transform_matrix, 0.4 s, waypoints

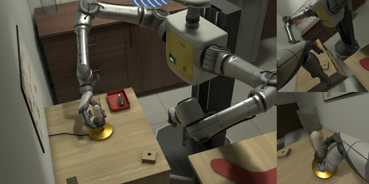R 610 33 78, -30 63 -71, 91 42 -1, 69, tips 12 8 134, 26 93 135, 7 93 135, -11 43 72. L 430 437 264, 0 0 -100, 28 96 0, 104, tips 9 10 133, 25 -108 136, 7 -112 135, -11 -44 71. Base. Camera 985 1161 1228, -36 -68 -64, -86 50 -5
right matrix: -0.295 0.907 -0.300 0.610 0.650 0.421 0.633 0.033 0.701 -0.008 -0.714 0.078; gripper: 0.069; thumb: 0.012 0.008 0.134; index: 0.026 0.093 0.135; middle: 0.007 0.093 0.135; ring: -0.011 0.043 0.072
left matrix: -0.959 0.282 0.000 0.430 0.282 0.959 -0.001 0.437 -0.001 -0.001 -1.000 0.264; gripper: 0.104; thumb: 0.009 0.010 0.133; index: 0.025 -0.108 0.136; middle: 0.007 -0.112 0.135; ring: -0.011 -0.044 0.071
base: 0.000 0.000 0.000

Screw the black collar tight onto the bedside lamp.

right matrix: -0.653 0.380 -0.655 0.615 0.271 0.925 0.266 0.037 0.707 -0.003 -0.707 0.079; gripper: 0.063; thumb: 0.012 0.012 0.134; index: 0.025 0.089 0.135; middle: 0.007 0.089 0.135; ring: -0.011 0.044 0.071
left matrix: -0.956 0.293 0.000 0.430 0.293 0.956 0.000 0.439 0.000 0.000 -1.000 0.263; index: 0.026 -0.112 0.135
